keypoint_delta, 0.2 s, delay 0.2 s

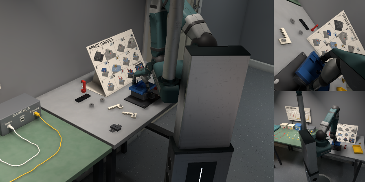R 79 937 1732, 12 98 16, -79 -1 61, 88, tips 15 -4 125, 21 100 126, 4 98 126. Base. Camera 1017, 3 49 87, 100 -6 0

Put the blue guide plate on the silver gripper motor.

R500500500504499497497500503t500498500i500502499m500502500 B500500500
